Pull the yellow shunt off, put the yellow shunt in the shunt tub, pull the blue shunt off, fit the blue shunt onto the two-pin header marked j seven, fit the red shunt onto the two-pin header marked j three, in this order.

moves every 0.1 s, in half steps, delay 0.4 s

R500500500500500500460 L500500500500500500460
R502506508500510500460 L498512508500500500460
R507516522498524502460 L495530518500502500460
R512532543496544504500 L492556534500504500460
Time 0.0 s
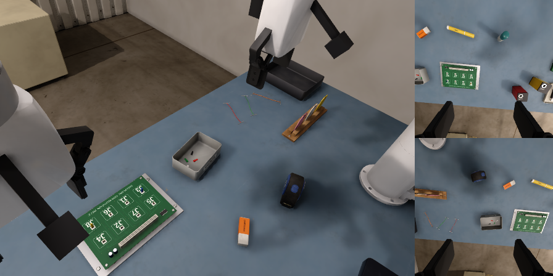C546 R535567355500600500438500422089e642502355 L461574285500600500438500421089e495522185

R517546561494562506460 L486576549500504500460
R519556571492574504460 L485592557500506500460e466496552
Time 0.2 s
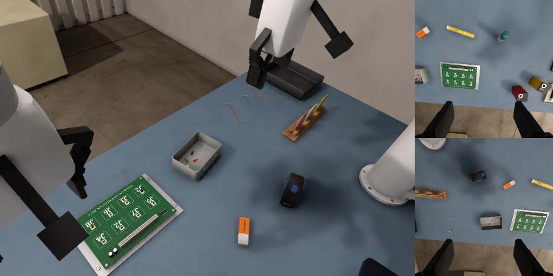C546 R535567356500600500436500423088e642502355 L461575286500600500438500421086e495521185

R519556573490578504460 L483594559500506500460e461502556
R521556573490580504460 L483596561502506502460
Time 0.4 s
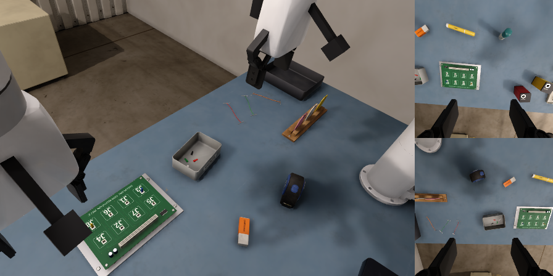C546 R537571362498600498422498438071e644502355 L459582290500600500437500422067e493521188

R521556573490580504464 L483594563502506502500
R521556573490578502500 L483596561502506502500
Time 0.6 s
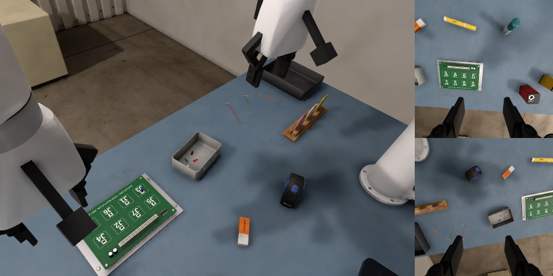C546 R539577369496600496408495462053e646502355 L458592296501600499435500424048e490520194

R521554573488576503500 L483594557502506502500
R521556573486576503500 L488592547502506502500
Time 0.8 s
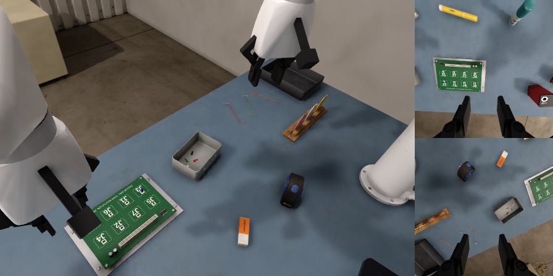C546 R541583377493600494401493490035e647502354 L456602303500600499434500425030e486520200

R519556571486576501500 L489584529
R519552565486570499500 L497566514
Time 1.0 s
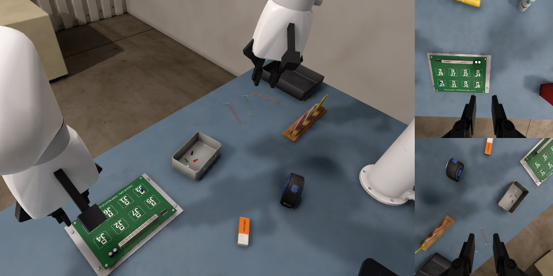C546 R544589384491599492402492519016e647502353 L454612309500600499432500427013e481522208

R517542557488560501500 L500546504
R512532543492546500500 L500524502
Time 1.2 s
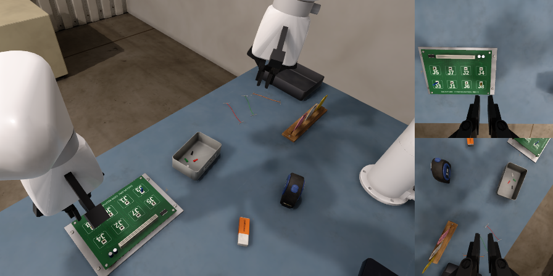C546 R545593390488599490408493539012e645502353 L453619312500600499431499428013e476526214

R507522528494530500500 L500510500
R505512516498516500500
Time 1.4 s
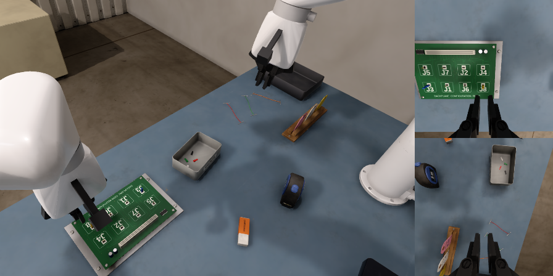C546 R548600399486598488425497566012e642501354 L453627314500600499431499428013e474529217

R502504506500506500500
hold
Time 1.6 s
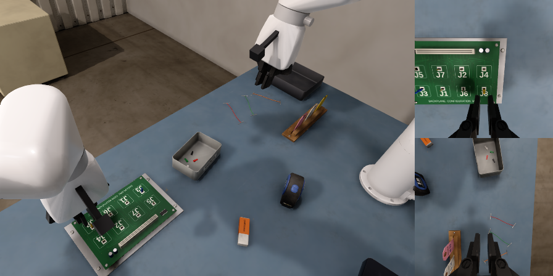C546 R549603403484598488436499577012e639501354 L453629314500600500431500428013e473530217

L500500500
hold
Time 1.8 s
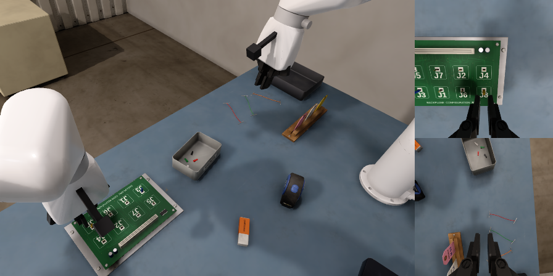C546 R549604404483598487439500579012e638501355 L453629314500600500431500428013e473530217

hold
L500504500
L498510500
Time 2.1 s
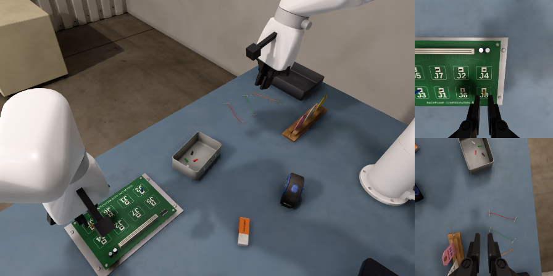C546 R549604404483598488439500580012e638501355 L453629314500600500431500428013e473530217

L498514500
L498514502
L500510502
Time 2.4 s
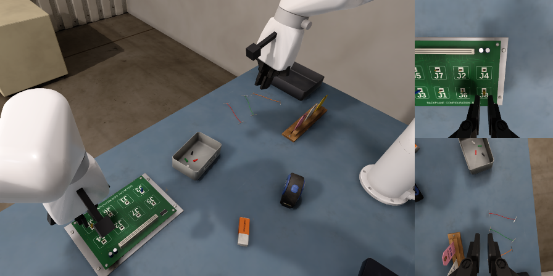C546 R549604404483598488439500579012e638501355 L453630314500600500431500428013e473530217

L500508500
hold
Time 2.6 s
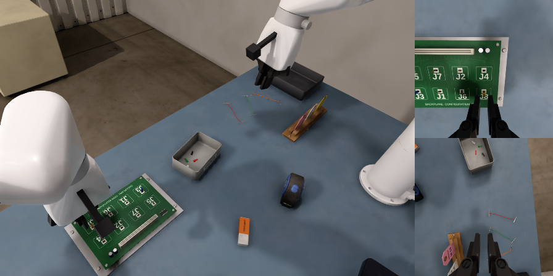C546 R549604404483598488439500579012e638501355 L452631314500600500431500428013e472530217

hold
hold
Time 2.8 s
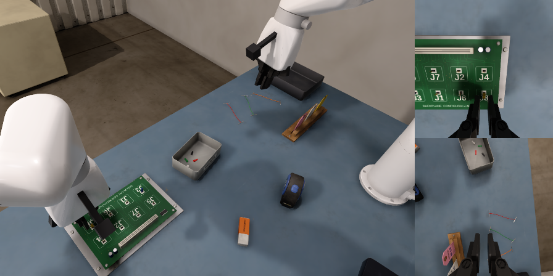C546 R549604404483598488439500579012e638501355 L452633314500600500431500428013e472531218

L500500500500500500487
hold
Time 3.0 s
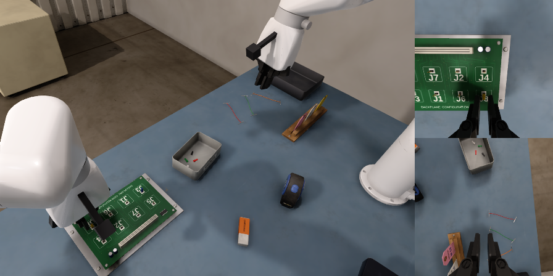C546 R549604404483598488439500579012e638501355 L452633314500600500431500428013e471531218

hold
hold
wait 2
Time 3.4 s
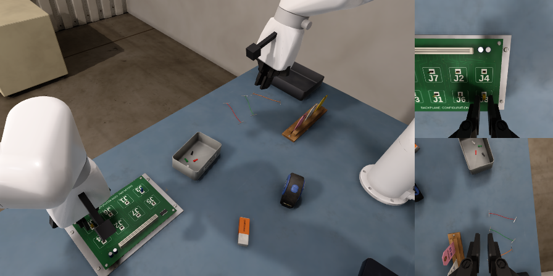C546 R549604404483598488439500579012e638501355 L453633314500600500431500428013e471531218

hold
hold
